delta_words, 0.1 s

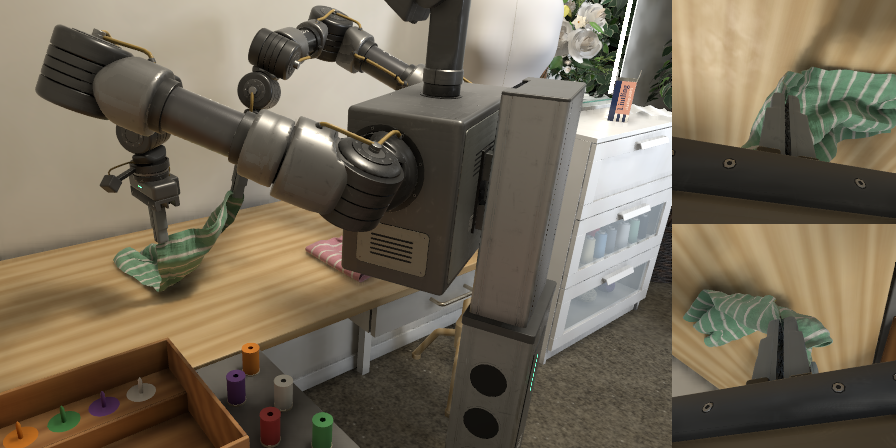R -190 395 1100, -22 96 -15, 56 0 -83, 3. L -321 451 992, 5 100 3, -65 1 76, 2. Base. Camera 1392, 1 39 92, 100 -4 0

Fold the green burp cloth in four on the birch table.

R right 6 up 23 away 4 tipaway 0 open 3 L left 1 up 35 near 1 tipaway 0 close 2 B500500500
